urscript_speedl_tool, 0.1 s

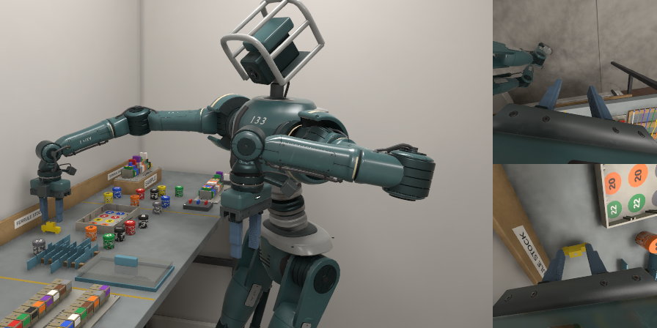R -578 531 1437, 1 100 -1, 97 -1 -24, 40. L 15 378 904, 1 100 0, -57 1 -82, 50. Base. Camera 1457, 1 23 97, 100 -4 0

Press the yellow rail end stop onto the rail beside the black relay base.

speedl(in_tool([0.003, -0.001, 0.020, 0.00, 0.00, 0.00]), a=5) # right
rq_move(163) # right
speedl(in_tool([0.000, 0.000, 0.000, 0.00, 0.00, 0.00]), a=5) # left
rq_move(140) # left
set_base([0.000, 0.000, 0.00])
